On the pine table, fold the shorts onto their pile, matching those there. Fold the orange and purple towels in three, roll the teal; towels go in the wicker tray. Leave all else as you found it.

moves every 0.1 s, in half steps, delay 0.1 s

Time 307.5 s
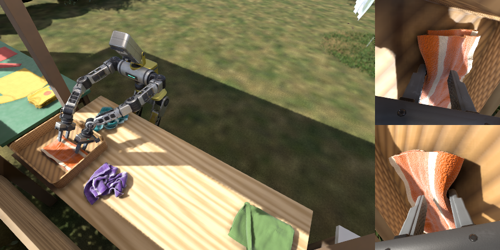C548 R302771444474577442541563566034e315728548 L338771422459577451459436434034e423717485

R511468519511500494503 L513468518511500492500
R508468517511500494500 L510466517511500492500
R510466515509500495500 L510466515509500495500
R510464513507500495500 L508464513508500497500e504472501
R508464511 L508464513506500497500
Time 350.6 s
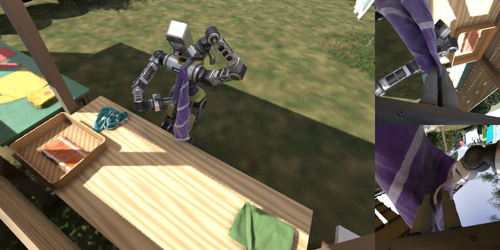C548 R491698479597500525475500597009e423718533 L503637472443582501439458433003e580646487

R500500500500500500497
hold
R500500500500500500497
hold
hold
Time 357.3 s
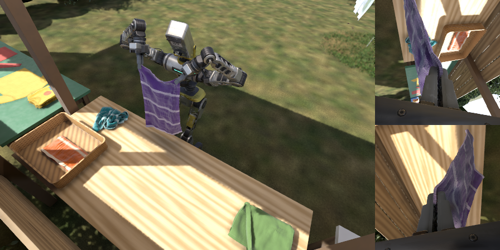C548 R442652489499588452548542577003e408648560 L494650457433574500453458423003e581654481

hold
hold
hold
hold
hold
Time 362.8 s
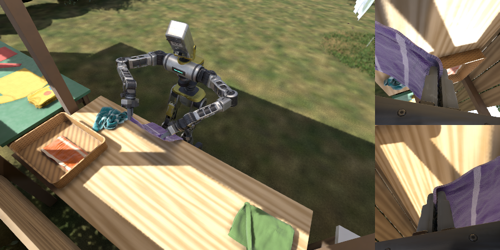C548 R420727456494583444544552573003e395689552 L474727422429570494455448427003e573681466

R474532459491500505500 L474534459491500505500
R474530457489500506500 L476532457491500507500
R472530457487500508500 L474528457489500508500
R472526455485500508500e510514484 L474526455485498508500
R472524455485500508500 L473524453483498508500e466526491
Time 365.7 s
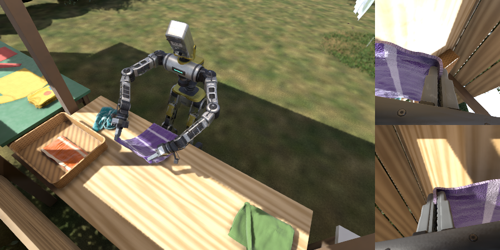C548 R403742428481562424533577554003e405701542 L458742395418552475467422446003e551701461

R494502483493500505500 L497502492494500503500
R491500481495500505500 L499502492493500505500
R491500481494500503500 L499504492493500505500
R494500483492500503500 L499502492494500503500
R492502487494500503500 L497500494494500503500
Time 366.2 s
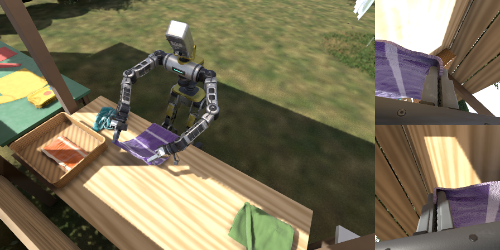C548 R401742423479556420530582549003e408703539 L457742393416547473470418451003e550705462

R495500491496500503500
L500502498
hold
R498500500 L500500500
hold
hold
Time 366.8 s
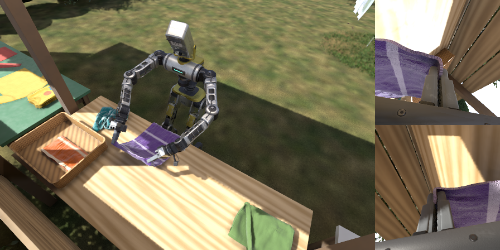C548 R400743422479554419529583548003e409703538 L457743393416546472471417452003e550705462

hold
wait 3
R503500508 L505500505
R510502517502500500500 L510502511502500500500
R516504526504500497500 L515502518504500497500
R521506531505500495500 L515506524505500495500
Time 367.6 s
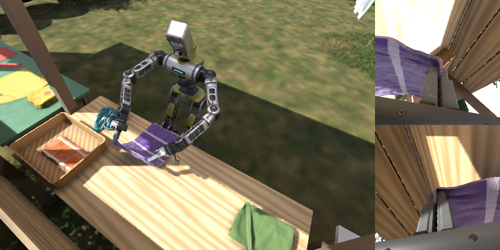C548 R402743425479556420530582549003e406703540 L459743395416547473470418451003e553705462

R523508537507500495500 L518508528505500495500e532480500
R526510541508500497500 L520510530508500497500e533480502
R526512541506500497500 L520512530508500497500
R526516539506500497500 L520514530
R525520537506500497500 L521520531504500497500
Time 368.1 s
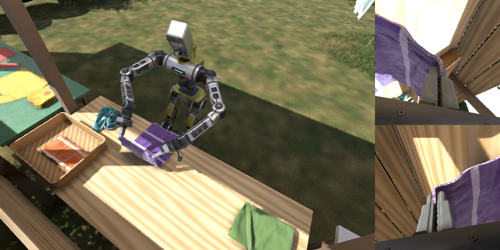C548 R408745434481560423533578553003e401703545 L463745402418551475468422446003e560701462

R525522537504500497500 L521522531506500497500
R523526537504500497500e485504520 L520524530
R523526537506500497500 L518526530504500497500
R521526535506500497500 L518530530506500497500
R523530533504500497500 L518528528504502497500
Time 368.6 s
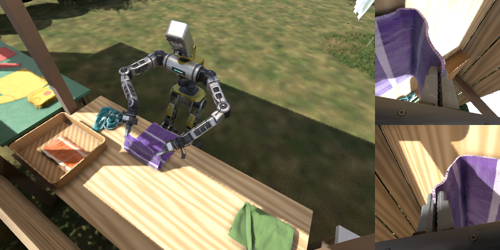C548 R415752444482564425535575556003e397705551 L469752410419554477466425444003e568701464

R521532531504500497500 L518530528504502497500
R521532531 L518530526
R519534532504500497500 L518534526504500497500
R518538530 L518538526e515502506
R518538528 L516538526502500498500e508504503
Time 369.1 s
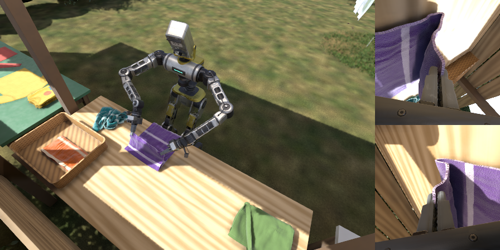C548 R420760453484566427536573558003e395710555 L473760417420556479464427442003e573703465

R518538528504500499500 L515538524502500498500
R516536526 L515538524
R516538526 L515538524
R513538524 L515536522
R513534520 L513534518
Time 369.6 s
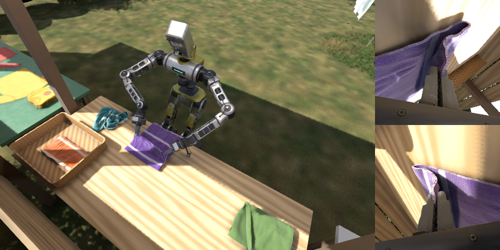C548 R425770460484568428536572559003e395716558 L478771424420557480464428441003e576706467

R510528515 L510528515
R505520509 L506520511
R503510506 L503510506
hold
hold
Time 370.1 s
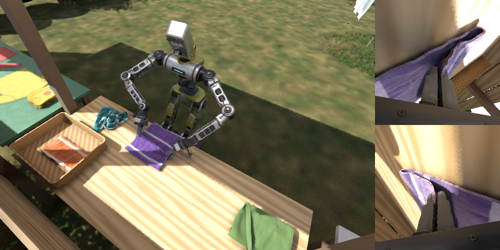C548 R426776463484568428536572559003e396720560 L479776427420557480464428441003e578710469

hold
R500500500 L497500496
R500502500 L495500491
R498504500 L492500489
L495500491
hold
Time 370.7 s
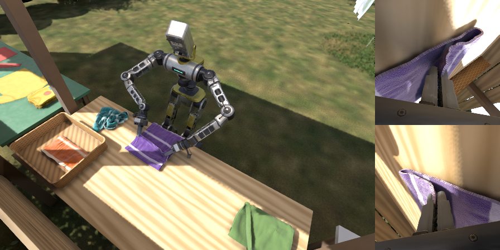C548 R426776463484568428536572559003e396720560 L478776425420557480464428441003e577711468

R500500500 L500500498
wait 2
R498498498500500500510 L500498498502500500510
R497496496500500500513 L497496496502500500513
R497494494 L497494494
R497494494500500500508 L497496496500500500508
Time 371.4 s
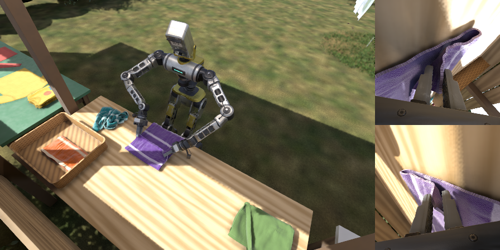C548 R426776462484568428536572559016e396720559 L478775424420557480464428440016e576710468

R497494496 L497496496
R497494496 L495494497
hold
hold
hold
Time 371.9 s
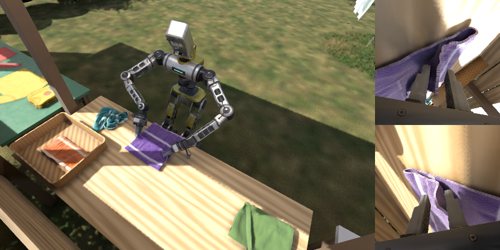C548 R425774461484568428536572559024e396719559 L477774423420557480464428440024e576710468

hold
R501492508 L510492501
R502480518500500500504 L522484501500500500503
R504468530 L535476505
R509466537498500500503e479480523 L542472512498498500504
R518470540494498503500 L542472525492496501500
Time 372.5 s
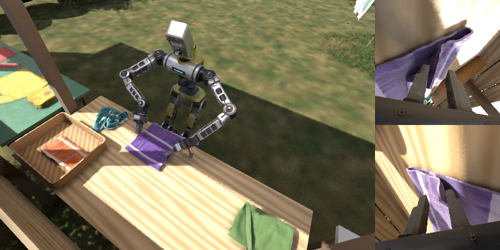C548 R426770466484567428536572559031e394717561 L482770424420557480464428440031e580708469

R524478539488496504504 L537472535484496504504
R528484539485496506500 L535476546481494507500
R532484538481496507503 L533478552479492507503e532450516
R534486540481496509500 L532480554477492507500e533464520
R534490540481496509504 L536490556478492505503e538492529
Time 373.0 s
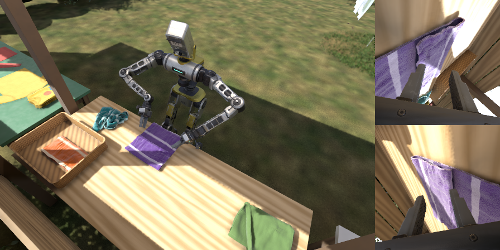C548 R434764477483555418530582549038e391720570 L493763436419548465471417453038e593696475

R534494540481496509500 L534494558481492507500e546512538
R534496542483496508500 L534496556481492507503e544520540
R535500546485498508500 L534502556482492504500e537518537
R535502548485500508505 L534506556484492504503e529514532
R535508548485500508500 L534510558487492506500e522512525
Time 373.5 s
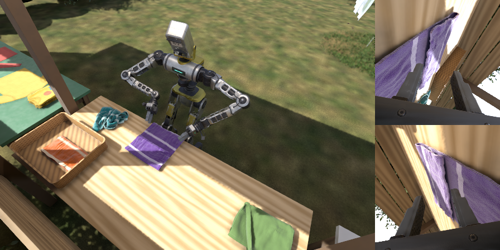C548 R443763489481540410522591536047e393728575 L503763452421537451479409466047e604699485

R535510548485500508500 L534512558487494506500
R535514548485500508500 L532514554487494506500
R533516546485500508506 L529516552486492504506
R533522546489500508500 L527524553488494504500
R533530546491500507503e525534509 L527532551490496503503e494530499
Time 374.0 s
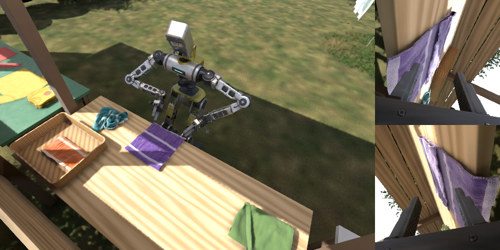C548 R452767502479527406515596524053e398738580 L511767466423527443485404476053e605703487

R530542540493500505500 L524542543492496503500
R524550529494500503500 L519552534
R510554513 L506554515498500502500
R502552498 L498552498
R494544489 L493544491
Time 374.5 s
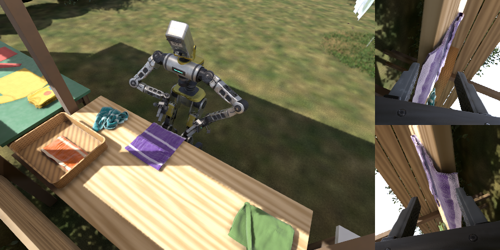C548 R457780508478523405513597520056e404746582 L515779473423522440488403479056e600713484

R492532487e505502491 L490532489
R495516493 L493518493
hold
R500500500
hold
hold
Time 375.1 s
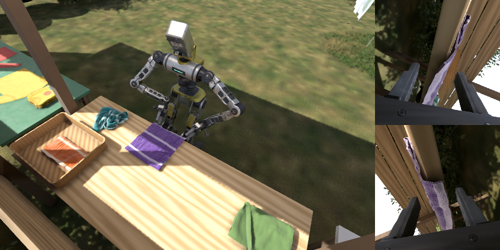C548 R456784506478523405513597521056e404746581 L513784471423523440488403479056e597716483

R499500496 L500498498
R497500494 L497498494
R496500488 L493496491
R494502487 L488496489500500500497
R494502483 L488496488
R492502483 L488498486500500500497
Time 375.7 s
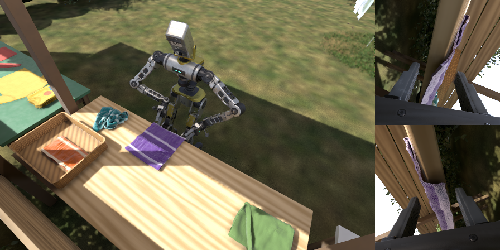C548 R455784504478523405513597520056e404745580 L512783470423523440488403479053e596716482

R492500483 L488498484
R490500483 L488496484500500500496
R489498481 L488498484
R490498483500500500496 L490498483500498498495
R495494491 L494494489
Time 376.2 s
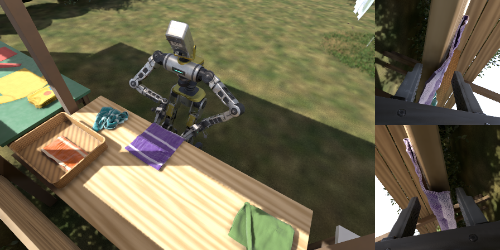C548 R453784499478523405513597520055e403744578 L508783465423523440488403479041e595716481

R498488498500500500495 L497490496500500500495
R503484506 L500492500
R505484509500500500495e495494497 L502496502500500500495
R505488509 L503498504
R505494509500500500495 L503500504500500500495
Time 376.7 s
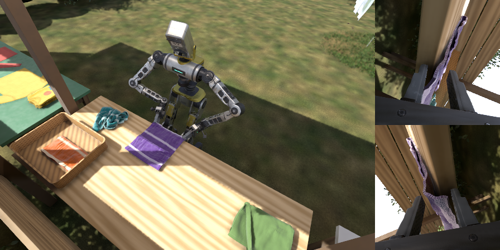C548 R453781499478523405513597521042e402743578 L508781464423523440487403479031e596715481

R505502507
R505506503500500500495 L500502502500500500495
R502506500
R500502500500500500495 L500502500500500500495
hold
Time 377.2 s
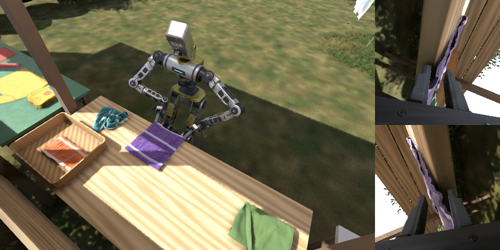C548 R454781501478523405513597521027e403744578 L508781465423523440487403479016e596715481

R500500500500500500495 L500500500500500500496
hold
R500500500500500500495 L500500500500500500497
L500502500
R500502500500500500495
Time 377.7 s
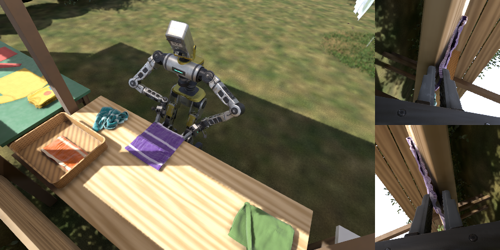C548 R454781501478523405513597521017e403744578 L508781465423523440487403479009e596715481

hold
hold
R500500502500500500497 L500500500500500500497
R500500502500500500497
L500500500500500500504
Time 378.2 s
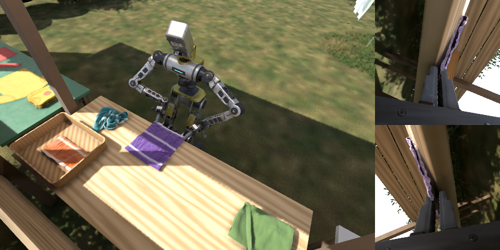C548 R454781501478523405513597521008e403744578 L508781465423523440487403479004e596715481

L500500500500500500497
R500502500 L500502502500500500497
L500502502500500500504
R500502500500500500503
R500500500500500500503 L502500500500500500497
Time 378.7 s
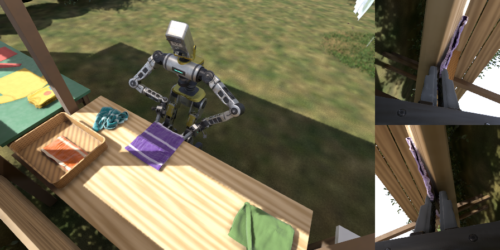C548 R454782501478523405513597521009e403744578 L508782465423523440487403479004e596716481

R500500500500500500497
L500500500500500500504
R500500500500500500497
L500500500500500500497
R500500500500500500504
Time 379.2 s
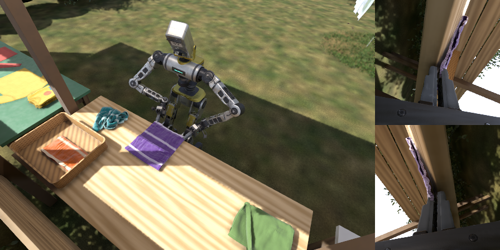C548 R454782501478523405513597521003e403744579 L508782465423523440487403479004e596716481

L500500500500500500504
R500500500500500500497
hold
R500500500500500500505 L500500500500500500497
R500500500500500500504
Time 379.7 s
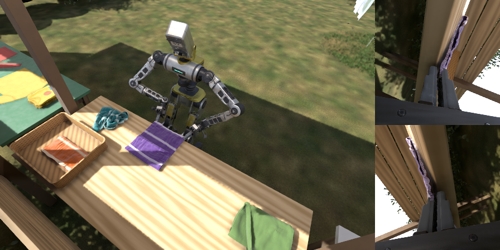C548 R454782501478523405513597520005e403744579 L508782465423523440487403479004e596716481

R500500500500500500497 L500500500500500500505
L500500500500500500504
R500500500500500500504 L500500500500500500497
hold
R500500500500500500497 L500500500500500500504
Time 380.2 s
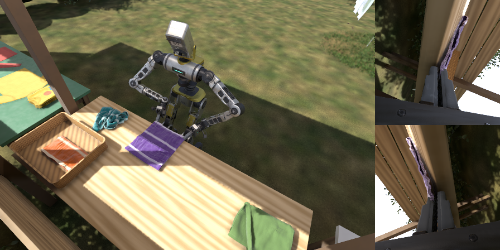C548 R454782501478523405513597520004e403744579 L508782465423523440487403479003e596716481

hold
L500500500500500500497
hold
hold
R500500500500500500505
hold
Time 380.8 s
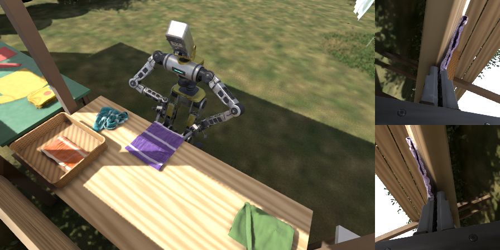C548 R454782501478523405513597520003e403744579 L508782465423523440487403479003e596716481

L500500500500500500505
hold
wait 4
Le512508514
Le521510523
Le522512527
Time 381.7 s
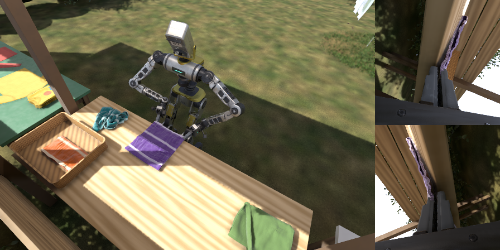C548 R454782501478523405513597520003e403744579 L508782465424523440487403479003e598717484

Le517512524
Le515510520
Le515510522
Le515512524
Le513512524
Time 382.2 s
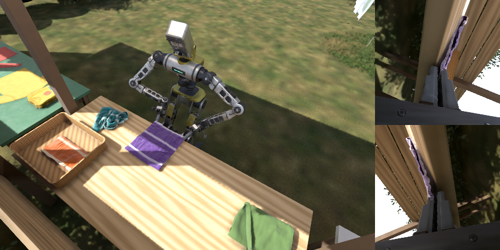C548 R454782501478523405513597520003e403744579 L508782465423523440487403479003e602720490

Le513512522
Le513512524
Le514512526
Le512512527
Le512514529
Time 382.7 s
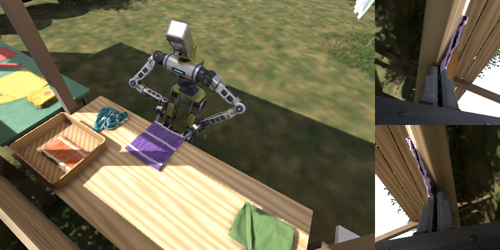C548 R454782501478523405513597520003e403744579 L508782465423523440487403479003e606723497

Le512516531
Le511518533
Le511518537
Le510520541
Le508522545
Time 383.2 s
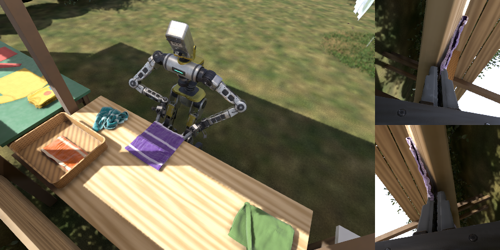C548 R454782501478523405513597520003e403744579 L508782465423523440487403479003e609727506

Le505526550
Le504528556
Le500530559
Le497532563
Le493532566
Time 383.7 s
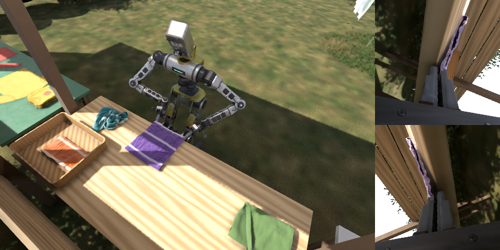C548 R454782501478523405513597520003e403744579 L508782465423523440487403479003e610733518

Le487532564
Le484530561
Le481528553
Le484522543
R500500500504500497500 L498500500504500497500
